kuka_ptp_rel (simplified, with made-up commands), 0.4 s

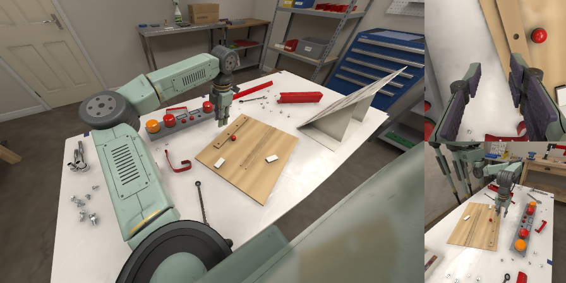R joints -12 105 82 93 75 97 4, 650 -311 100, 1 0 -100, -100 -5 -1, 37. Torso joints 578. Base. Head -29 48. Camera 225 -38 506, 59 -32 -74, -48 -88 0

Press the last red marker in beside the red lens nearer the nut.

PTP_REL {A1 3.53, A2 0.99, A3 -0.30, A4 5.41, A5 -1.59, A6 -1.39, A7 -8.93}
